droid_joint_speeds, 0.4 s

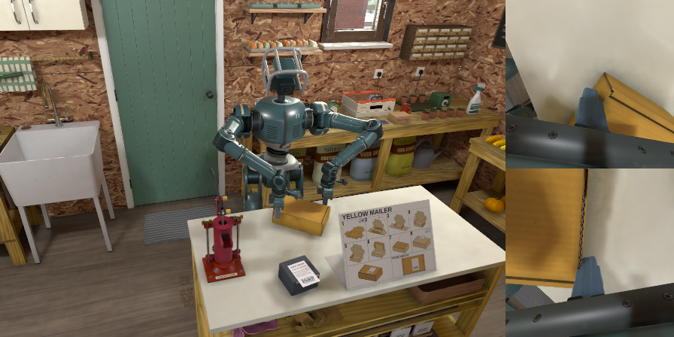R joints 98 23 -121 93 -83 62 -9, 466 -94 62, 1 1 -100, 97 -25 0, 0. L joints 101 35 -124 109 90 -62 -34, 416 157 60, 0 1 -100, 97 -25 0, 0. Torso joints 460. Base. Camera 1770 -471 1090, -85 16 -50, 17 98 3

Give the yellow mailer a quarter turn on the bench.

[0.12, 0.16, -0.14, 0.49, -0.17, -0.12, 0.79, 1.00, -0.15, -0.27, 0.16, -0.67, 0.24, -0.09, -0.89, 1.00, 0.003, 0.000, 0.000, 0.000]
